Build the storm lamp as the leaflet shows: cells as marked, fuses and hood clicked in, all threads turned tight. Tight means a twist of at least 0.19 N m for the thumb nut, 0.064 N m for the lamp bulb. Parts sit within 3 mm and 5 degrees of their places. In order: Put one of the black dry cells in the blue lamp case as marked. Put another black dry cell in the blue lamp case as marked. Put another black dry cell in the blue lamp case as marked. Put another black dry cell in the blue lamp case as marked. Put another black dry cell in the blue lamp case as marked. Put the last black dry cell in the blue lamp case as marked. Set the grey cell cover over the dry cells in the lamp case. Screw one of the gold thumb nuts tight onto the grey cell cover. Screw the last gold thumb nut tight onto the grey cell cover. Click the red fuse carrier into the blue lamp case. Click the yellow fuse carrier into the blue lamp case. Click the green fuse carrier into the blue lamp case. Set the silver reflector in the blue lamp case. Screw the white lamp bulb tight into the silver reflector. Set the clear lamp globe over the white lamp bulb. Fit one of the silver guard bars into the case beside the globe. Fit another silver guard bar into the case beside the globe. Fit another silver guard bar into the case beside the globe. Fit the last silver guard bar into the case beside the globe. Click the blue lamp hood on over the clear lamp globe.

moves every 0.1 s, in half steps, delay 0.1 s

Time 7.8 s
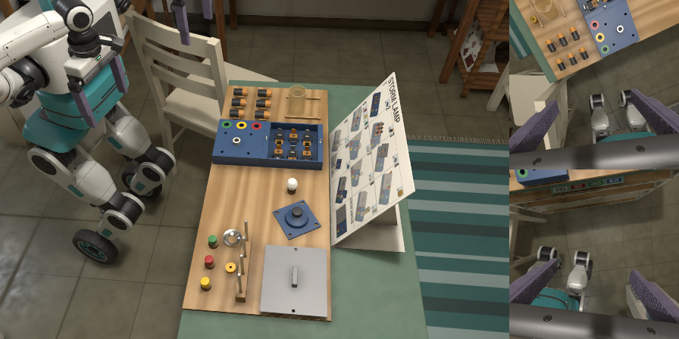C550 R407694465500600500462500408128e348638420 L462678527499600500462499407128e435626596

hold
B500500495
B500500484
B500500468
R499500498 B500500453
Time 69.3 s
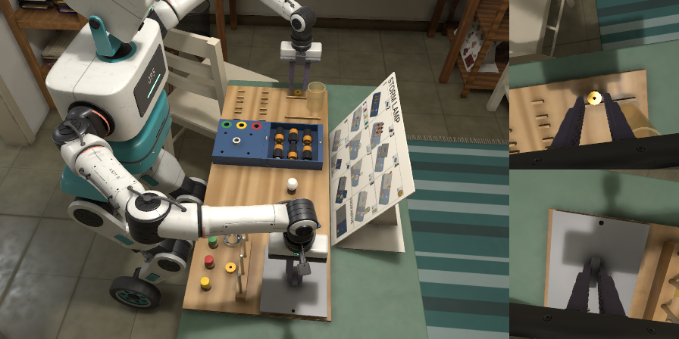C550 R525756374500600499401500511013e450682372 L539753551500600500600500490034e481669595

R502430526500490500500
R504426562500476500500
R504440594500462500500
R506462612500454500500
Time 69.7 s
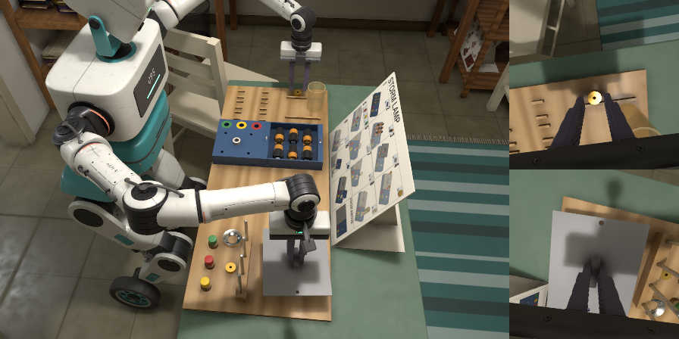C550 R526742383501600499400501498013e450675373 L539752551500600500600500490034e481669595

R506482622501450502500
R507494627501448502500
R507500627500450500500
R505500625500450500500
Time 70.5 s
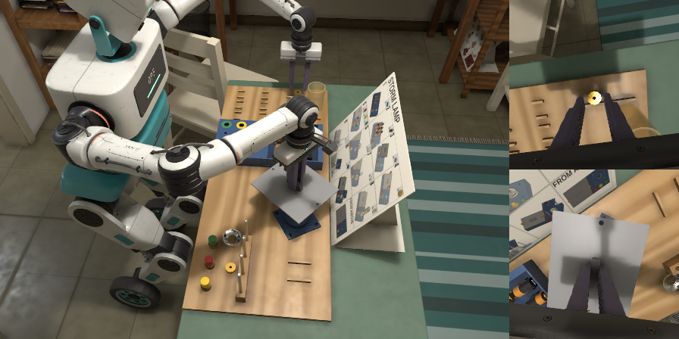C550 R528739437500600499430499429013e466672393 L539752551500600500600500490034e481669595

R505500625502450499500e533504585
R507500627500450500500e527502597
R506502622500450500500
R507504617502452499500
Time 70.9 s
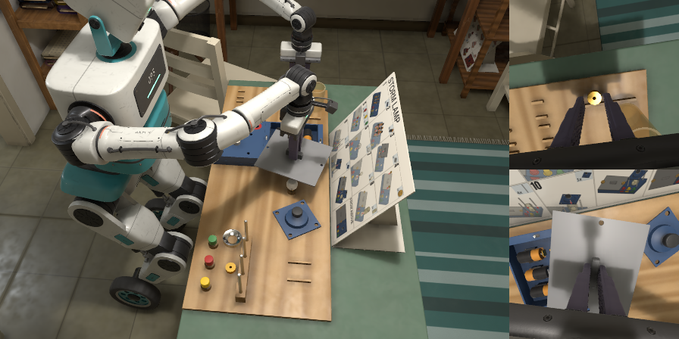C550 R530739465500600500462499408013e473673413 L539753551500600500600500490034e481669595

R505508601502460499500
R504512576502470499500
R503510545500482497500
R501506519500492497500
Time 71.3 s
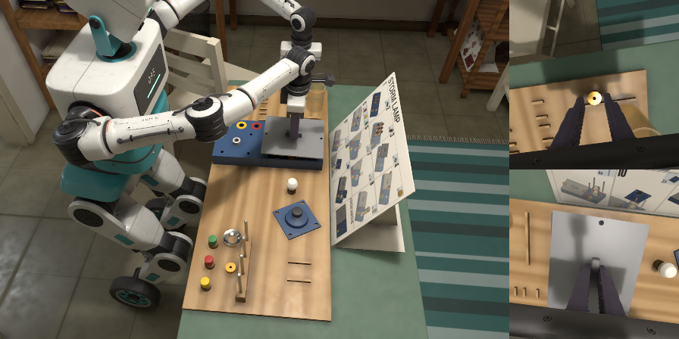C550 R531740483500600500487500401013e475675433 L539753551500600500600500490034e481669595

R500502503500498500500
hold
hold
R502500499
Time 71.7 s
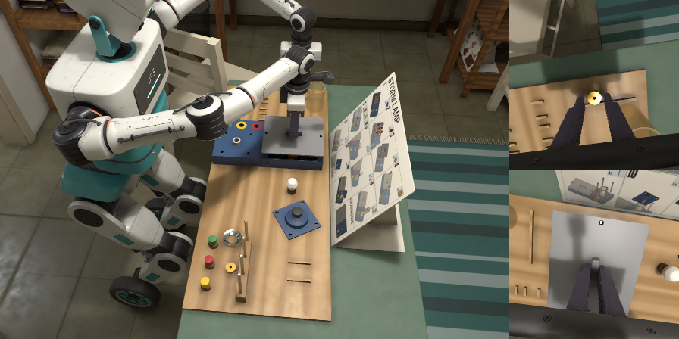C550 R531741486500600500490500400013e475676435 L539753551500600500600500490034e481669595

R503506500
R503510500500502500500
R500510500
R500508500
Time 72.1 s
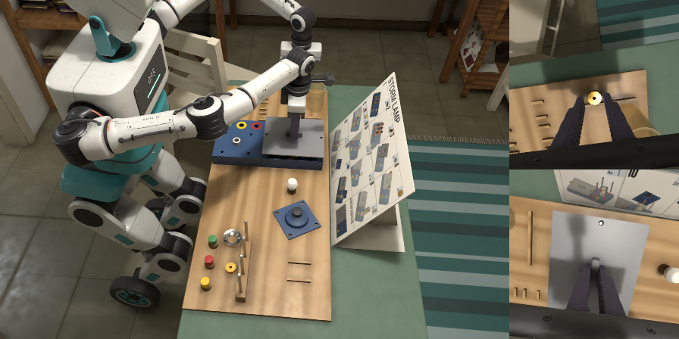C550 R531743486500600500489500401013e475677436 L539753551500600500600500490034e481669595

R500510500
R500510500
R500510500
R500510500
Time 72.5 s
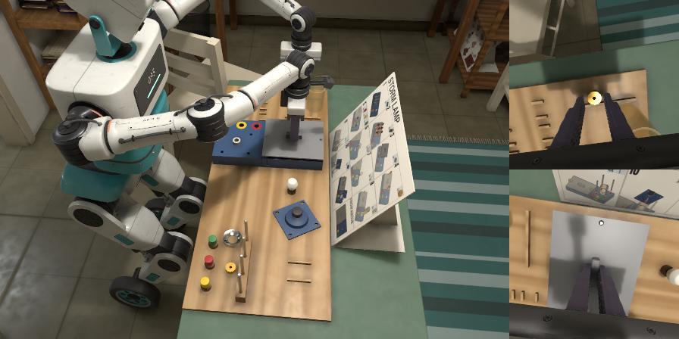C550 R531745486500600500489500401013e475678435 L539753551500600500600500490034e481669595

R500510500
R500508500
hold
hold
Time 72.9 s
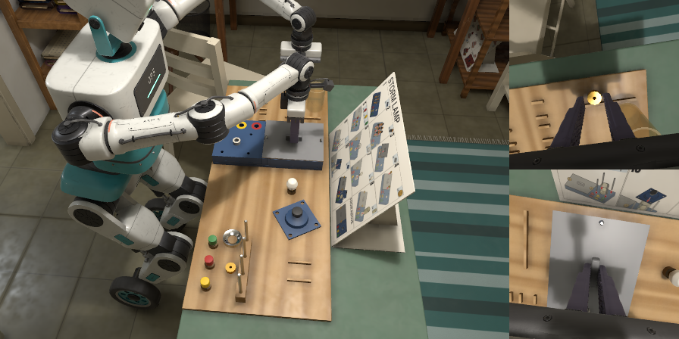C550 R531747486500600500489500401013e475679435 L539752551500600500600500490034e481669595

R499500498
hold
hold
hold
R498500501500500500527
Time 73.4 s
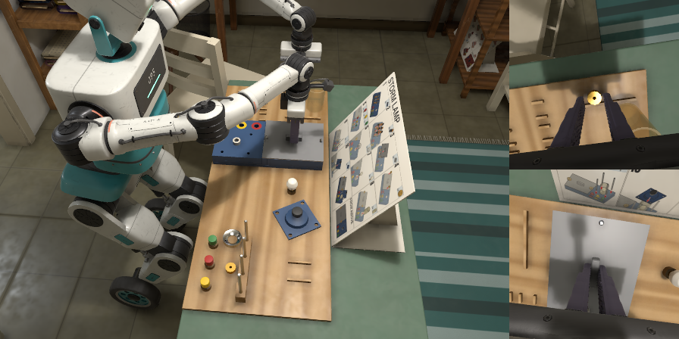C550 R531747486501600500489500401013e475679435 L539753551500600500600500490034e481669595

hold
R500500500
hold
hold
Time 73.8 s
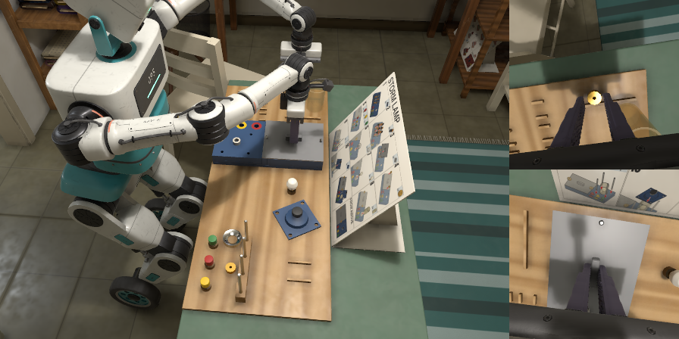C550 R531747486501600500489500401013e475679435 L539753551500600500600500490034e481669595

hold
R500496500
R499472498
R496446491
